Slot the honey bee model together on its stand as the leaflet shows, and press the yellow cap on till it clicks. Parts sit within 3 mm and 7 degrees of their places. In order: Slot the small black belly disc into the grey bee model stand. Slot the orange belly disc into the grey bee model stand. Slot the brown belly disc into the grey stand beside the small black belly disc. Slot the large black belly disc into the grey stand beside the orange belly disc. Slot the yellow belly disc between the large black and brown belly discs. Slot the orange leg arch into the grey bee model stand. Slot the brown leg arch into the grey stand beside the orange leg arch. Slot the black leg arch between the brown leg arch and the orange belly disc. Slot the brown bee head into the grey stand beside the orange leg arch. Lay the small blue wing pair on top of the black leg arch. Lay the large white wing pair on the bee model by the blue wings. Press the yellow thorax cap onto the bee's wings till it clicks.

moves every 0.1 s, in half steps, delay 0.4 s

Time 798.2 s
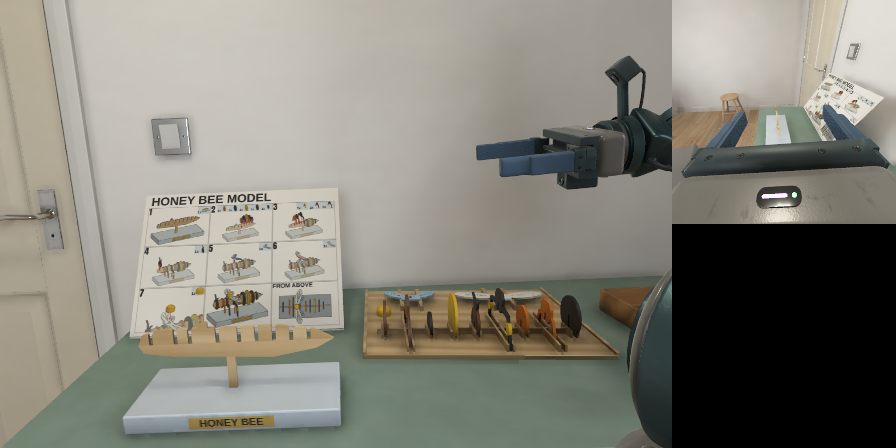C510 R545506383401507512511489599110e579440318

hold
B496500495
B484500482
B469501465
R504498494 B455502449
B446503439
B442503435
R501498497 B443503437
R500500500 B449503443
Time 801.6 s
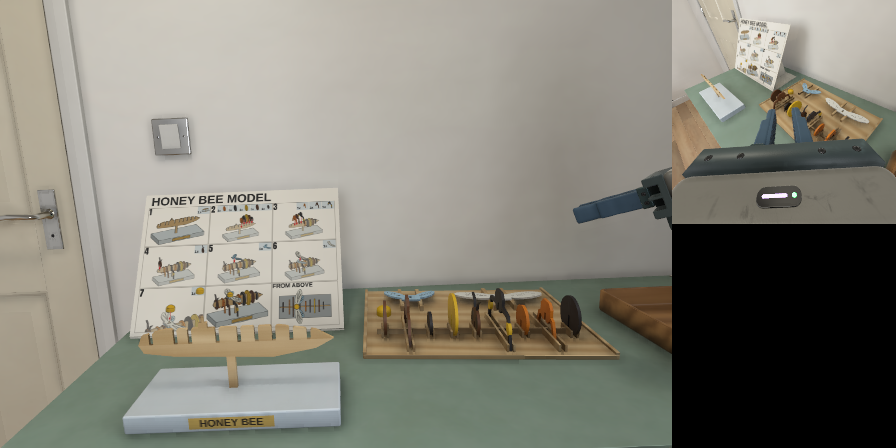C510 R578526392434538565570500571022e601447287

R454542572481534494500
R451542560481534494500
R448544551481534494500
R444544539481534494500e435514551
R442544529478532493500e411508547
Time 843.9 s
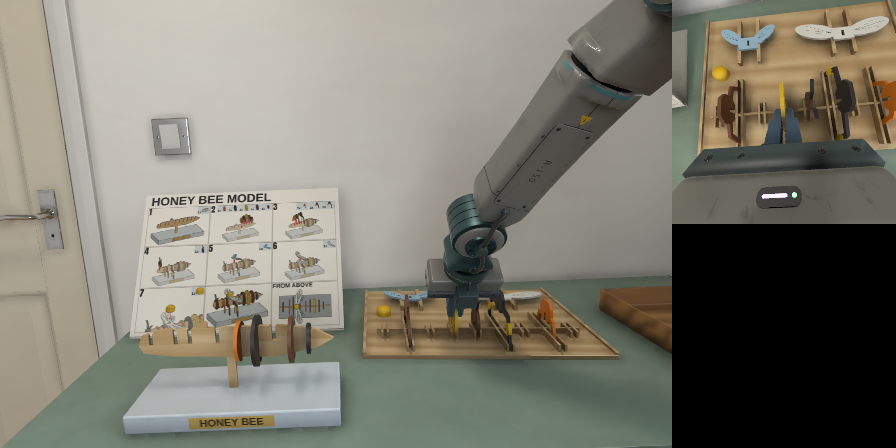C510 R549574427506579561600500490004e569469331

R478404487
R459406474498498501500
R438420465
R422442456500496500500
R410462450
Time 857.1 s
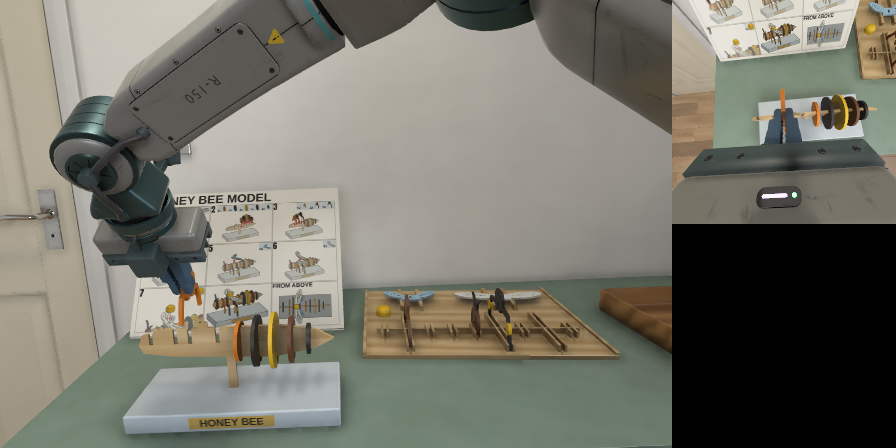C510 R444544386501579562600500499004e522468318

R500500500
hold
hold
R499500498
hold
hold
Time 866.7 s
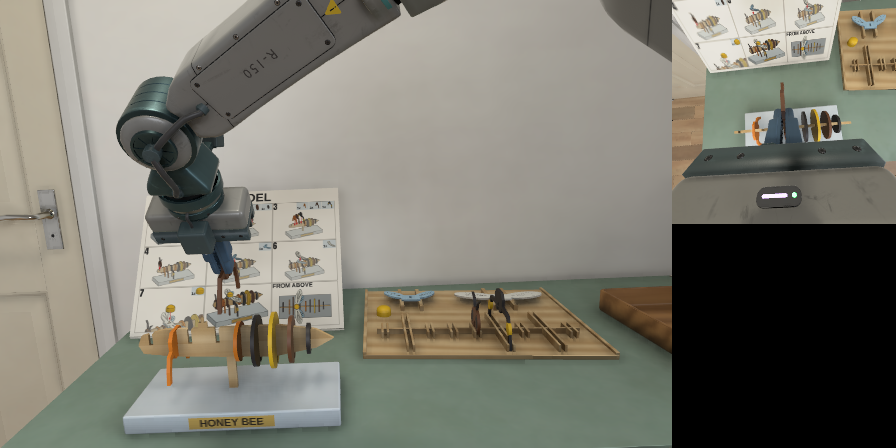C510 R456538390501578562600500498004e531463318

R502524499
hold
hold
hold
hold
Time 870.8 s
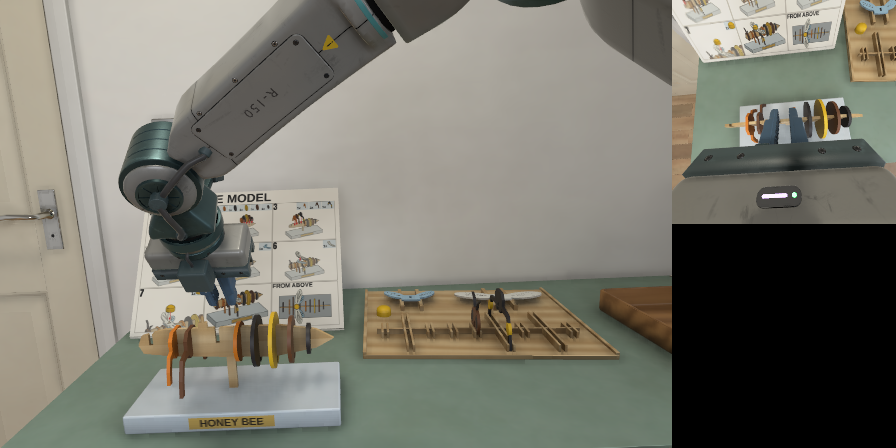C510 R461549390501578562600500499022e530464319

R601504534
R603504533499502498500
R603502533
R601504534500502500500
R601504534500504500500
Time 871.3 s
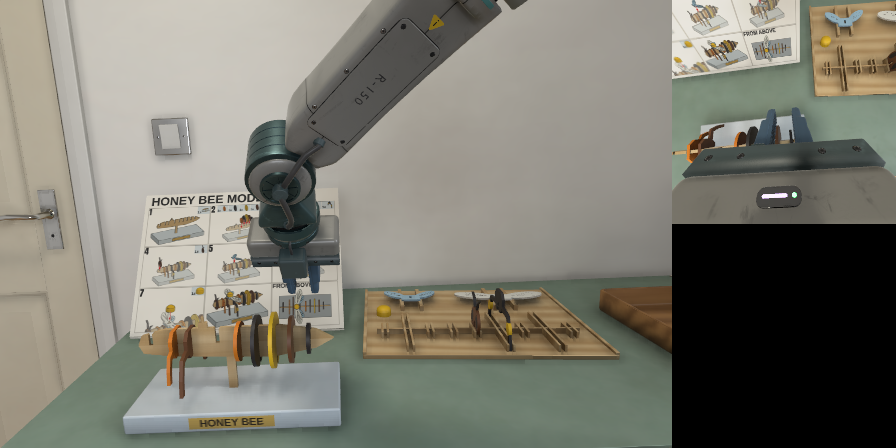C510 R488549399502579562600501496022e546457317

R601504534
R603504533500502500500
R604504535e552502503
R602504536500502500500e553506504
R604504535500504500500e553508504
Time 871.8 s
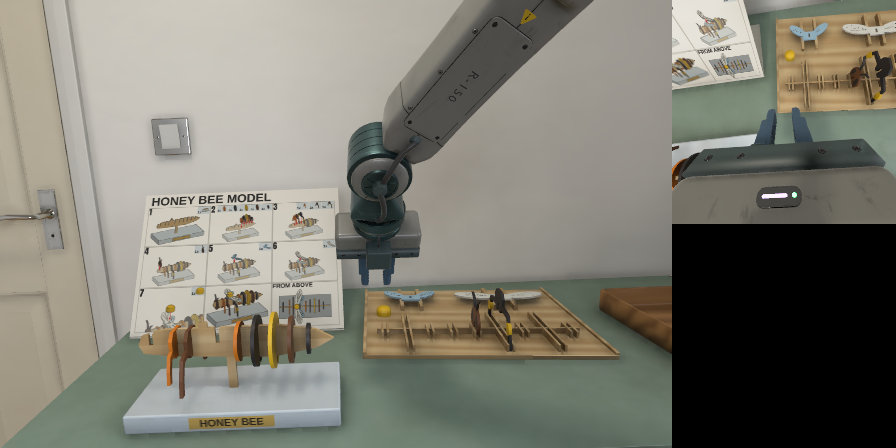C510 R515550408503579561600500494022e558454316

R601504534
R601504532
R599508532500502500500
R591520529
R575532524
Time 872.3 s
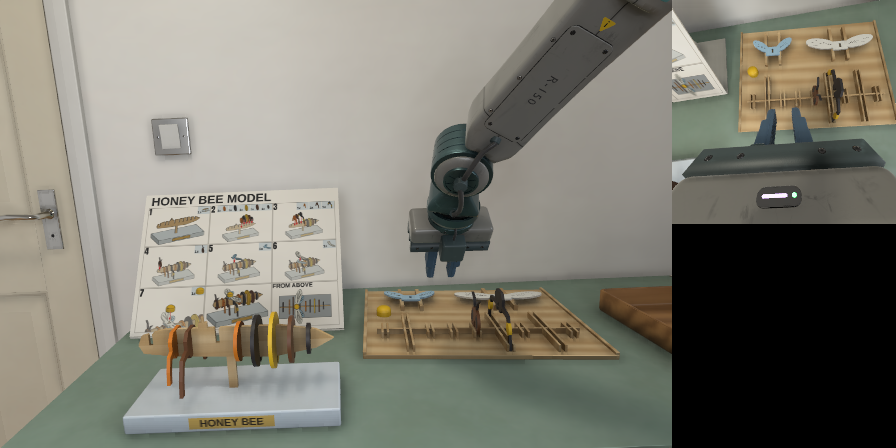C510 R542552417505579561600500492022e571455317

R546538515
R522534507
R505522502
hold
hold
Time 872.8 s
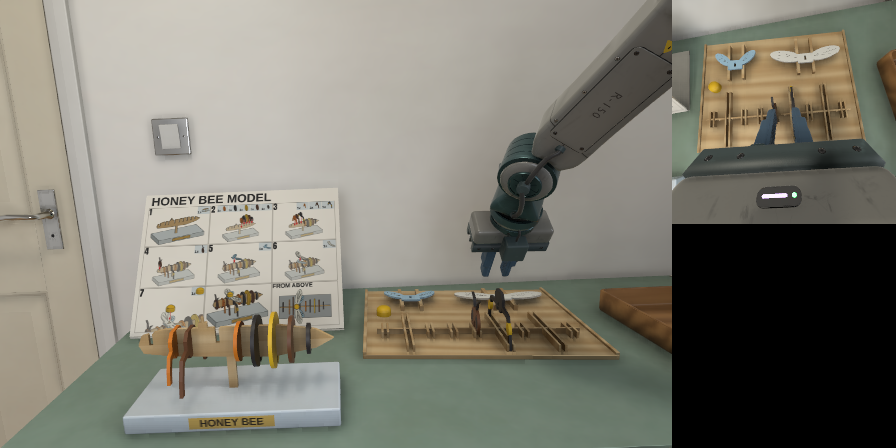C510 R566556425505579561600500491022e584461320

hold
hold
R501520497502502499500
R502540495
R499546496
R500536500
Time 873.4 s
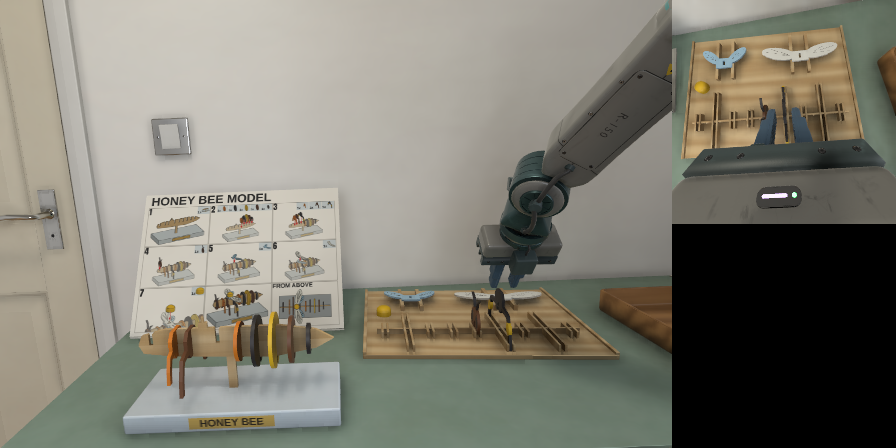C510 R569561426505579561600500491022e585463322

R502522499499500498500
hold
R500500500
R500500500500500500478
hold
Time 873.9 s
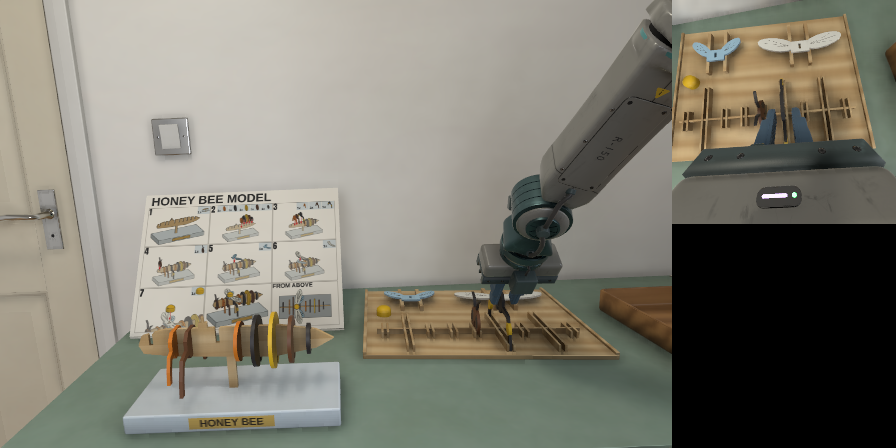C510 R569569425506579561600500490022e580465325

hold
hold
R502496499
R502478499
R502454499
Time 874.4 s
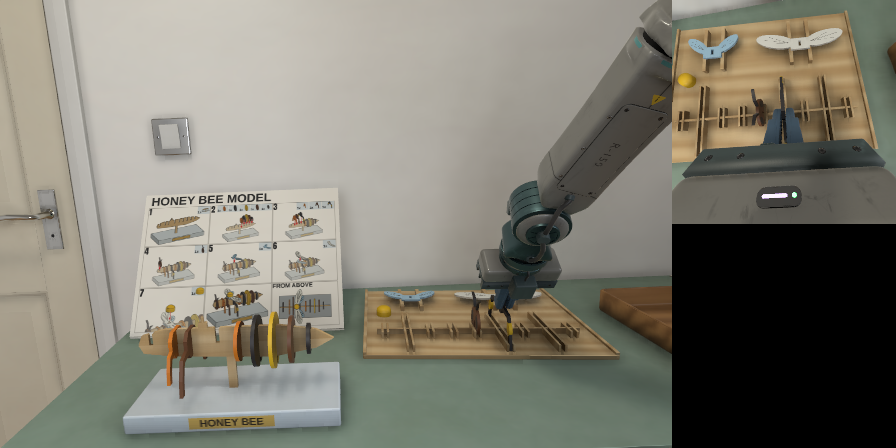C510 R569570425506579561600499490004e580465326

R502432499
R496420499
R483410493
R464406488501498502500
R440418481
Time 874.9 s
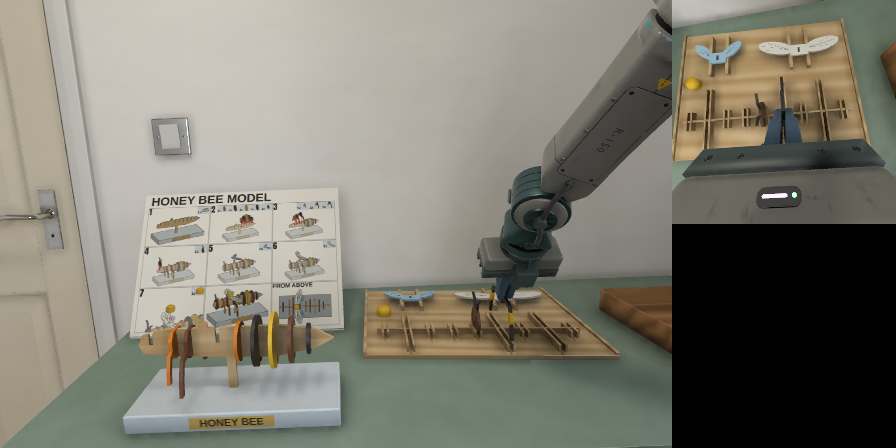C510 R570564425507579561600499490004e581463324

R423436475500498500500
R406456468
R400470466500498500500
R398486464
R398494464498498501500
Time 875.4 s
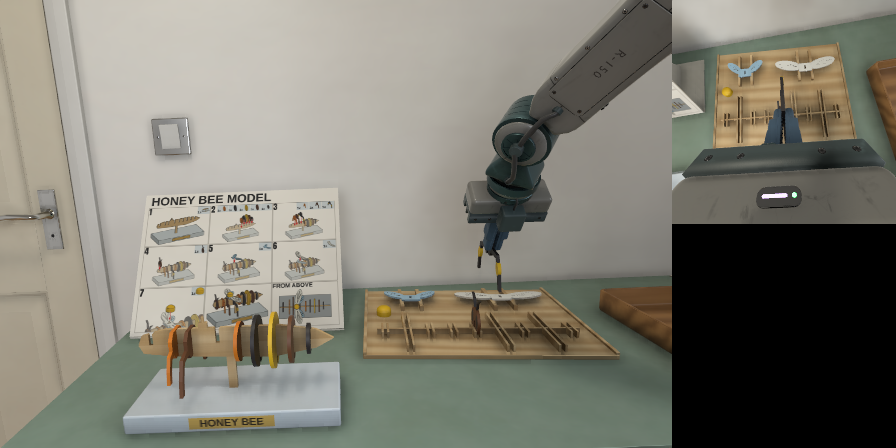C510 R560541422506578562600500491004e583455314

R397498463498496501500
R397500463
R398500464
R398500464500498500500
R398500464
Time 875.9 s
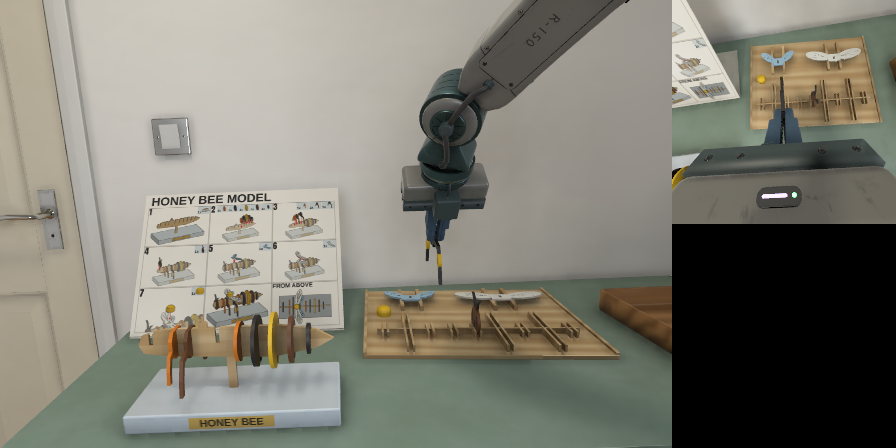C510 R534536413505579562600499493004e571450309

R398500464501496502500
R397502463e459512510
R397500463e456516514
R395500463500498500500
R395500463500496500500
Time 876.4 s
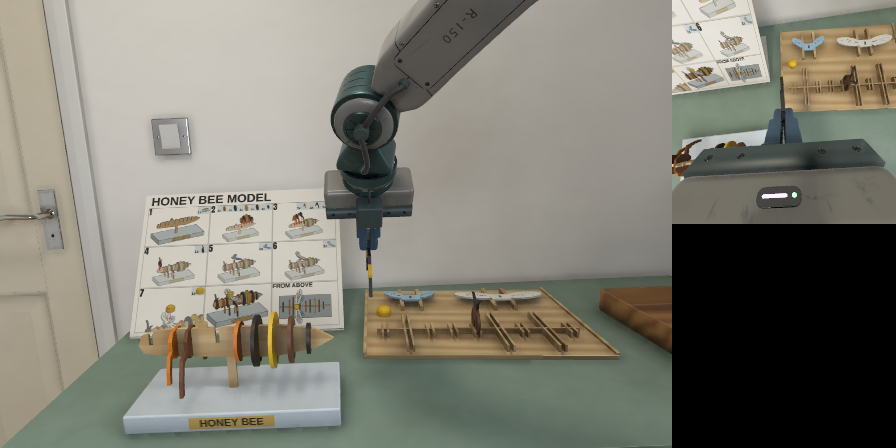C510 R507536403503579562600500495004e558449310

R397500463
R397502463500498500500
R397508463500498500500
R405518466500496500500
R432542476
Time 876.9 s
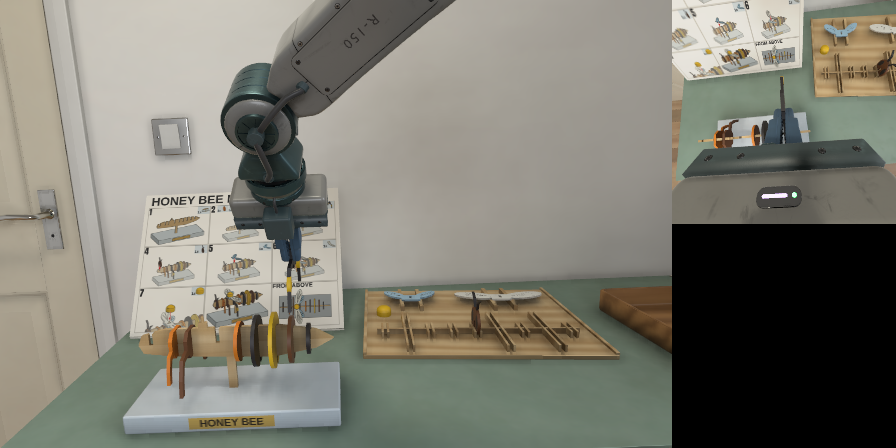C510 R479536393501579562600500498004e546453313

R461566486
R483564495
R497546499
R502522499
hold
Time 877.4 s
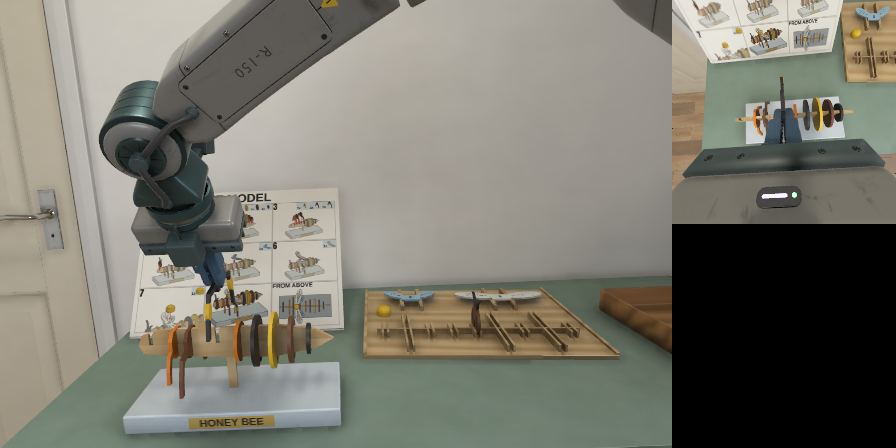C510 R456542385500579562600500500004e530461316

hold
R499500498
hold
hold
hold
R502512499502502499500
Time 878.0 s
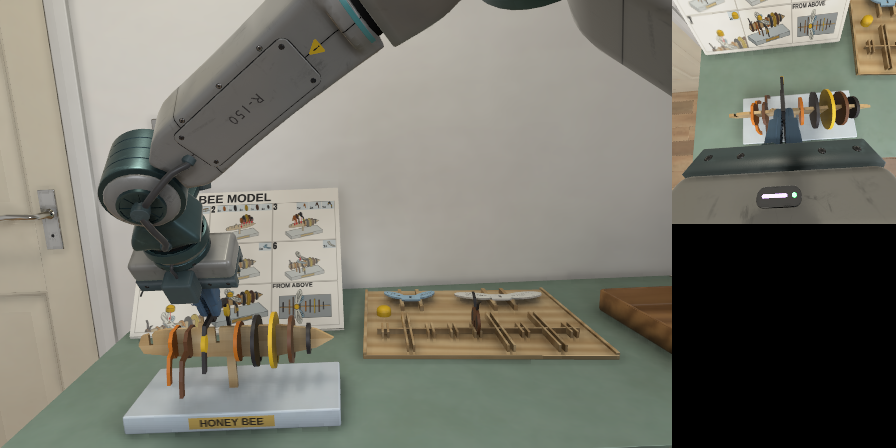C510 R455551385500579562600500500004e527465318

R502526499
R500532500
R500532500
R500530500
R500528500
R500518500
hold
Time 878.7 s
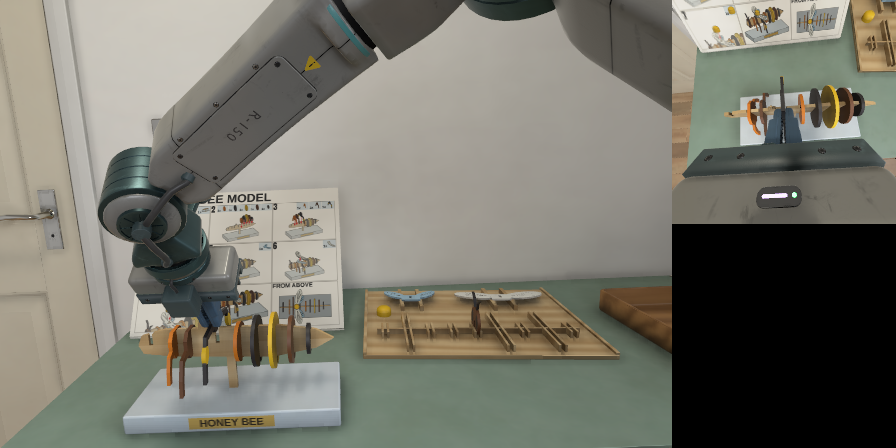C510 R455555385501578562600500499004e525467319

hold
hold
hold
hold
R502504499
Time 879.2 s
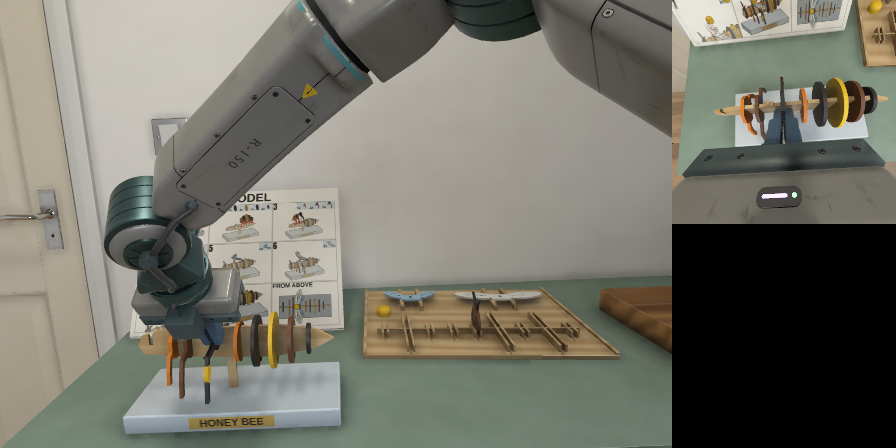C510 R455561385501578562600500499004e523469320

R502510499
R502516499
R500516500500500500515
R500510500500500500508
hold
R503500501
R502494499
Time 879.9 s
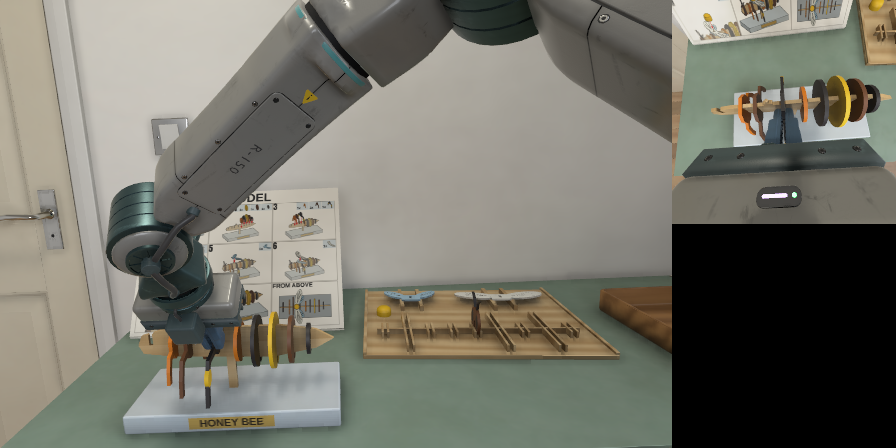C510 R455563385500578562600500499004e523470320

R500472500
R503446501
R527430511
R554432521500502500500
R579454531
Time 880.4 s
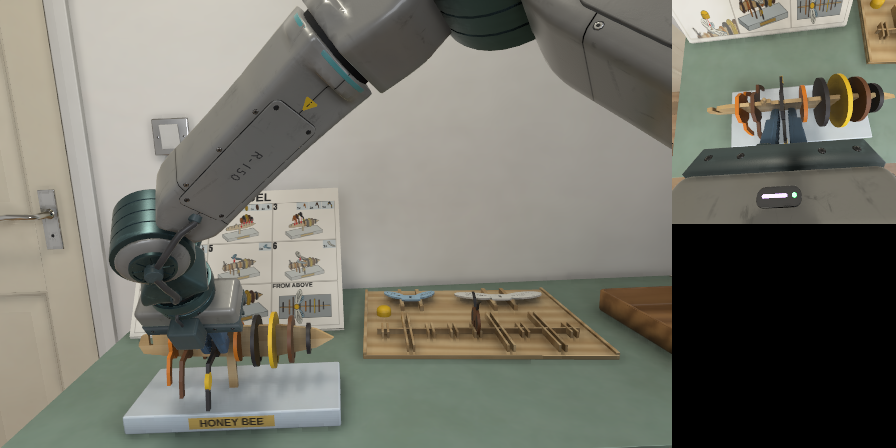C510 R455564385501578562600500499012e523470321

R595480538500502500510
R603498544e563478503
R603502544500504500500e561484504
R602504542
R602504540
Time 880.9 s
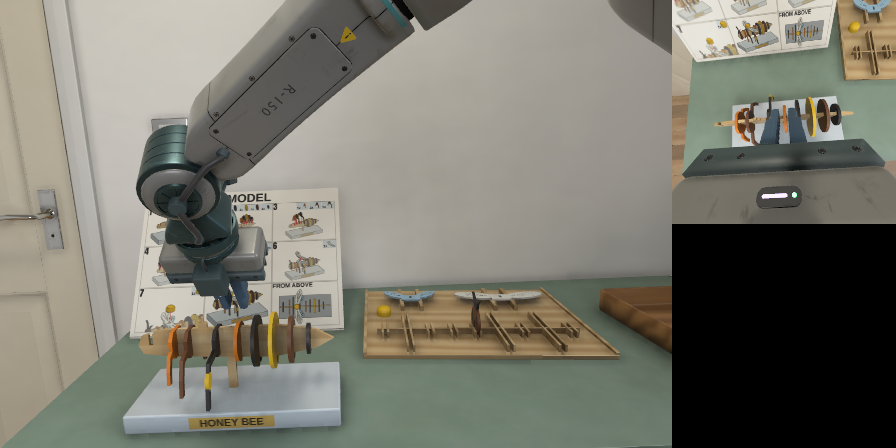C510 R465549389501578562600500498012e533461317

R603506539498502501500
R604504541
R604504541500504500500
R604504541
R604506541
